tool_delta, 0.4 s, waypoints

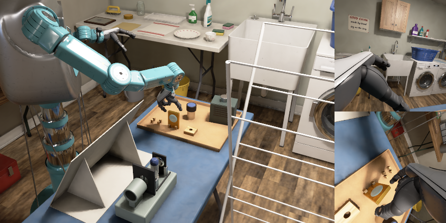R 20 799 1325, 44 88 15, -83 34 44, 47, tips 15 4 124, 15 89 126, 6 43 74. L -193 578 1603, 84 54 -10, -30 30 -91, 96, tips 15 12 123, 21 -106 124, 4 -106 125. Base. Camera 909, 0 52 85, 100 0 0

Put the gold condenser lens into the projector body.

R507507530500500500499t500499500i500500500m500500500 L500500500 B500500500
